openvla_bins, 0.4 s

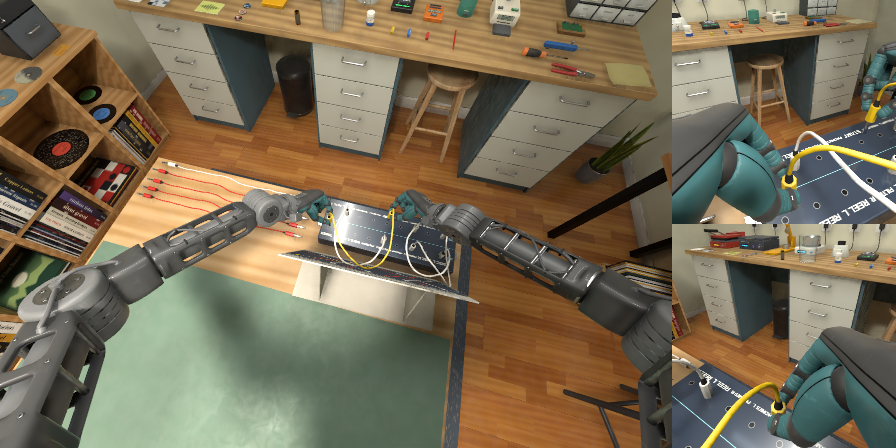R 168 -32 802, -56 34 76, -3 -92 39, 2, tips 15 34 124, 17 57 126, 6 45 63, -10 43 56. L -23 -19 797, 49 54 68, -39 84 -38, 2, tips 16 -35 124, 16 -59 126, 7 -45 62, -10 -44 56. Base. Head 0 65. Camera 838, 0 -42 -91

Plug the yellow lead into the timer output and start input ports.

128 129 128 128 128 128 1 127 122 130 127 133 130 128 128 128 128 128 128 127 128 129 128 128 128 0 129 131 129 128 125 129 128 128 128 128 128 128 128 128 128 128 128
